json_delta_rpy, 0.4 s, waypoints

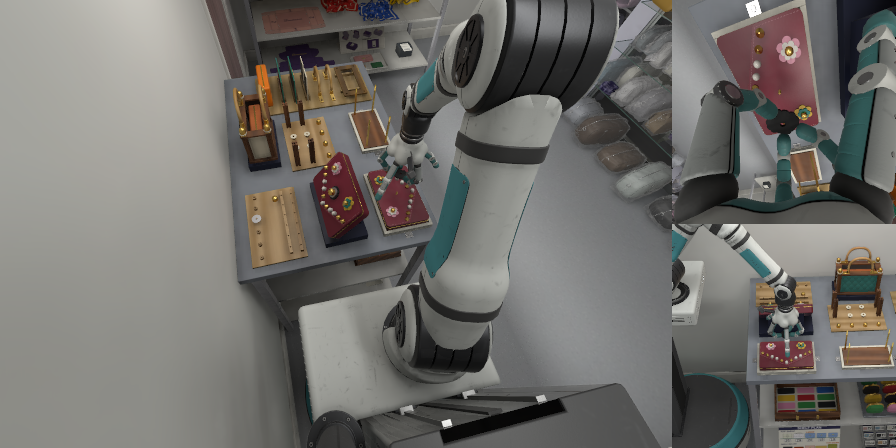R 517 -127 142, 0 0 -100, 93 36 0, 32, tips 0 -25 133, 107 -34 135, 14 18 132, -14 19 132, -106 -35 134. Base. Head -12 60. Camera 7 172 825, 49 -10 -87, -21 -98 0

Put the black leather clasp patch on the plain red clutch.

{"arm": {"position": {"x": 0.6, "y": -8.5, "z": -44.1}, "rotation": {"roll": -0.1, "pitch": -0.4, "yaw": -4.9}, "grip": 0.19, "thumb": {"thumb_x": 0.0, "thumb_y": 0.6, "thumb_z": -0.8}, "index": {"index_x": 0.2, "index_y": -0.3, "index_z": -0.8}, "middle": {"middle_x": -0.9, "middle_y": -1.0, "middle_z": -0.7}, "ring": {"ring_x": 0.3, "ring_y": -0.3, "ring_z": -0.9}, "little": {"little_x": 0.0, "little_y": -0.1, "little_z": -0.1}}, "base": {"forward": 0.2, "left": 0.0, "turn_left": 0.0}}
